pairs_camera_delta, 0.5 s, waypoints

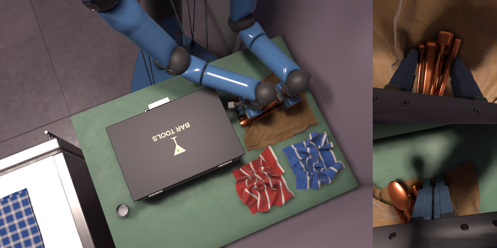R 214 -49 1369, -22 24 95, -39 -91 14, 6. L 372 -92 1379, -1 22 97, 50 84 -19, 51. Base. Camera 1339, 0 -22 -97

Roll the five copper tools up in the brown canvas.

R: position x=+1 y=+4 z=+1 rotation rx=-0.1 ry=+0.0 rz=+0.1 grip=-6 | L: position x=+0 y=+0 z=+0 rotation rx=-0.1 ry=+0.2 rz=+0.1 grip=-12 | base forward=+0 left=+0 turn_left=+0.0
